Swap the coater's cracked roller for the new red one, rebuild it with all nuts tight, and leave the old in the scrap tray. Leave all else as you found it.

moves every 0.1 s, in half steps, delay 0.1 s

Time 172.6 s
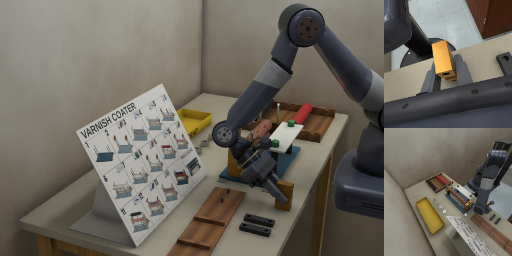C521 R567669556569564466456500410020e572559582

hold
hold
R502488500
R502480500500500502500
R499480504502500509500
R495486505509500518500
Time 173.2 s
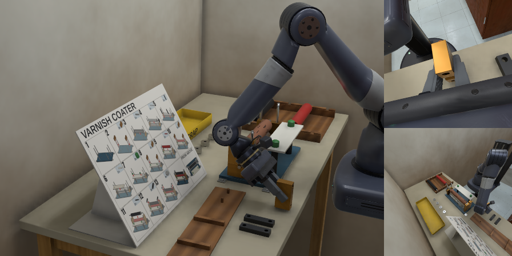C521 R567668556568565466456500410020e573558582

R489488506513500527500
R486490508516500535500
R484494511520498544500
R479496512527498554500
R475498514529500562500
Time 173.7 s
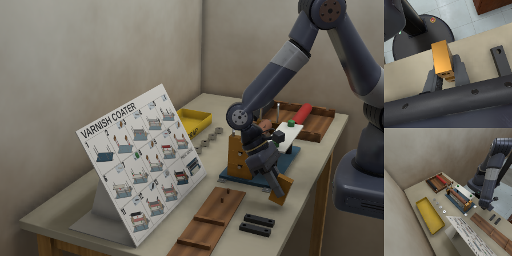C521 R564666558547585477457500410020e585547581

R472500517532500569500
R475502516529500562500
R477502512527498554500
R480504510523498549500
R484504507518500544500
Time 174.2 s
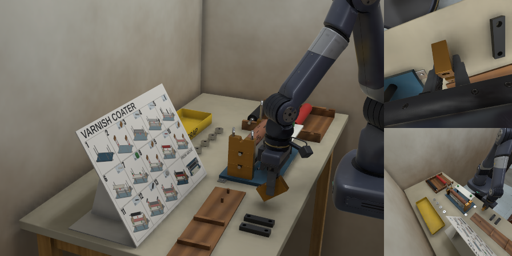C521 R556667562488599506458501409020e604537576

R489504506515500537500
R491504506516500534500
R493506505516500534500
R497508504516500535500
R497508504514500533500
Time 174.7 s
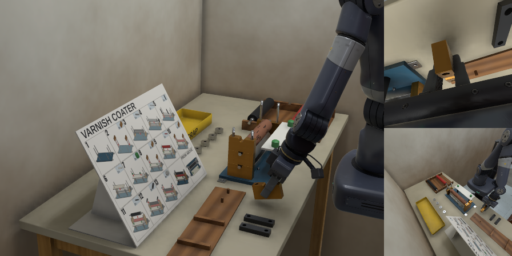C521 R554669563459589519459500409020e604538569

R498504502511500528500
R500506502507500520500
R502510502
R500514502
R500514500
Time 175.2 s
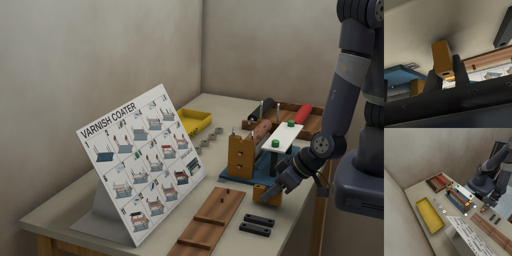C521 R553672563441577526459499409020e601544559

R502510500
R502504502500500500524
R502506502
hold
hold
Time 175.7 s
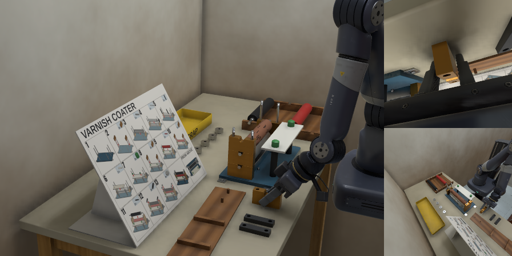C521 R553675563441577526459500409034e599546557

hold
hold
R504494503496500489500
R506490501490500476500
R506486499487500469500
